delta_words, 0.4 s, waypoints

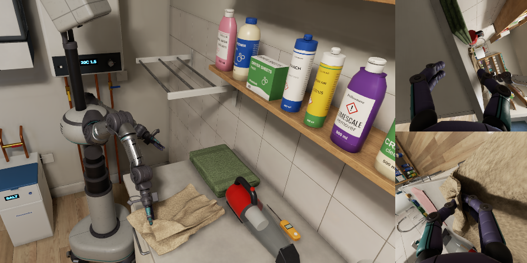R -120 800 690, 26 78 -57, -8 61 79, 1, tips 0 -8 97, 8 4 97, -8 4 98. L -146 820 1206, 74 8 -67, -28 -87 -41, 45, tips 0 29 96, 8 -28 97, -8 -28 97. Camera 843, 3 51 86, 100 -6 0

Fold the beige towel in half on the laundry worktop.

R left 5 down 8 away 9 tipaway 5 ccw 1 tipleft 1 close 1t500525484i500482489m500481489 L right 0 tipaway 0 open 1t500500500i500500500m500500500
